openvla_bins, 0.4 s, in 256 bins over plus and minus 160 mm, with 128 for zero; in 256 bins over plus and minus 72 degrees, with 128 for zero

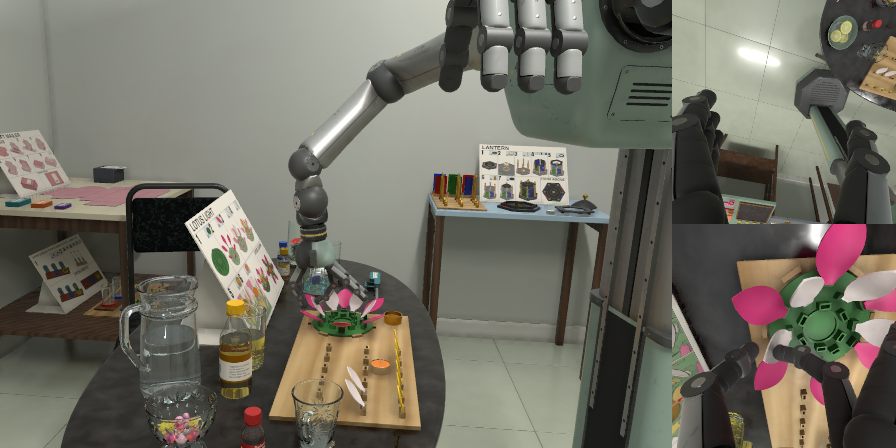R -38 176 1326, 8 97 21, 100 -6 -6, 14, tips 0 -35 145, 23 101 130, 0 -4 138, -23 103 129. L 106 -110 413, -3 97 22, -13 -22 97, 126, tips 0 76 145, 23 -74 147, 0 -74 147, -23 -74 147. Base. Camera 530, 3 -97 -22

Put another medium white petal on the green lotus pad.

124 116 119 128 128 128 28 128 128 128 128 128 128 128 128 128 128 128 128 128 128 128 128 128 128 255 128 128 128 128 128 128 128 128 128 128 128 128 128 128 128
